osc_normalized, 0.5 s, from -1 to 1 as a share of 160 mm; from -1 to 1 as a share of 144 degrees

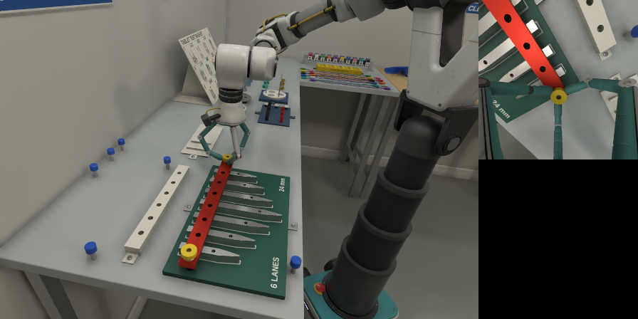R 417 -221 27, 0 0 -100, 0 -100 0, 25, tips 0 -18 166, 17 10 167, -17 10 167. Base. Camera 618 404 473, -30 -79 -54, -95 31 7

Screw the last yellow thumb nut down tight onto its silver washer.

[-0.003, -0.001, -0.001, -0.002, -0.001, 0.328, 0.63, 0.000, -0.033, 0.007, 0.032, 0.019, 0.009, -0.033, 0.020, 0.009, 0.000, 0.000, 0.000]
